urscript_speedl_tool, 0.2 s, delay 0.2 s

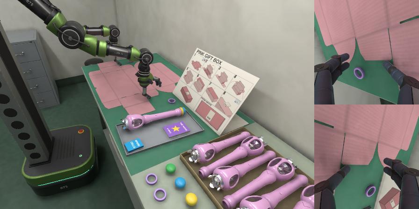R -22 588 962, 36 85 38, 57 -52 63, 77, tips 0 -47 145, 12 47 147, -12 47 147. L -256 588 1417, 52 85 7, -85 52 -10, 77, tips 0 47 145, 12 -48 147, -12 -48 147. Base. Camera 628, 0 58 81, 100 0 0

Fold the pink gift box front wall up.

speedl(in_tool([0.055, -0.056, -0.035, 0.05, -0.05, 0.07]), a=5) # right
rq_move(87) # right
set_thumb([0.000, 0.000, 0.000]) # right
set_index([0.000, 0.000, 0.000]) # right
set_middle([0.000, 0.000, 0.000]) # right
speedl(in_tool([-0.023, 0.019, -0.015, -0.03, 0.04, 0.13]), a=5) # left
rq_move(86) # left
set_thumb([0.000, 0.000, 0.000]) # left
set_index([0.000, 0.000, 0.000]) # left
set_middle([0.000, 0.000, 0.000]) # left
set_base([0.000, 0.000, 0.00])
